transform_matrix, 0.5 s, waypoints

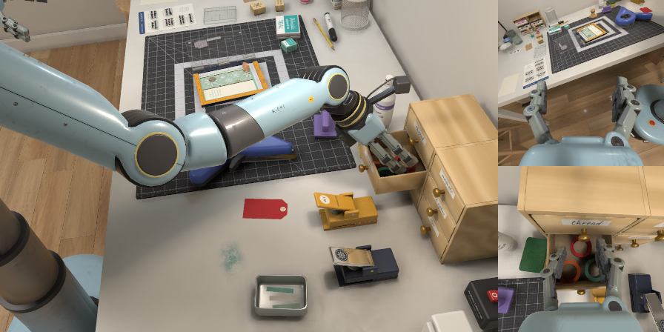R 575 -621 100, 39 -53 -75, -70 -70 14, 52. L 440 334 172, 50 -75 -43, -87 -44 -23, 104. Camera -40 -808 767, 48 46 -75, 62 -78 -8
right matrix: 0.605 -0.697 0.385 0.575 -0.471 -0.703 -0.532 -0.621 0.642 0.140 -0.754 0.100; gripper: 0.052
left matrix: 0.016 -0.866 0.500 0.440 -0.489 -0.443 -0.752 0.334 0.872 -0.232 -0.430 0.172; gripper: 0.104

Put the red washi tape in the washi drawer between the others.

right matrix: 0.484 -0.817 0.313 0.530 -0.574 -0.566 -0.592 -0.631 0.661 0.107 -0.743 0.131; gripper: 0.084
left matrix: 0.016 -0.866 0.500 0.440 -0.489 -0.443 -0.752 0.334 0.872 -0.233 -0.430 0.172
